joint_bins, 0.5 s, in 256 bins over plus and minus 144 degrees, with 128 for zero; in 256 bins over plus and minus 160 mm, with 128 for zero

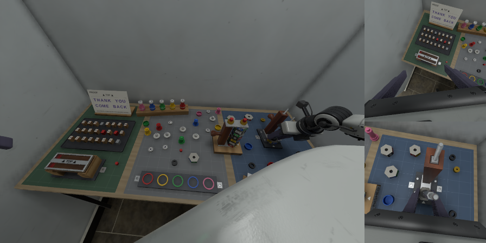R joints 90 121 -115 113 -113 48 31, 263 -610 849, 32 -19 -93, -49 -87 1, 37. L joints 146 71 -120 121 -79 87 47, 428 321 1138, 37 0 -93, 0 -100 0, 128. Torso joints 392. Base. Head -25 48. Camera 141 -33 1360, 61 -28 -74, -42 -91 0

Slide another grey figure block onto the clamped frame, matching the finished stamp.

127 131 130 131 128 130 128 112 128 128 128 128 128 128 128 255 128 128 128 128 128 128
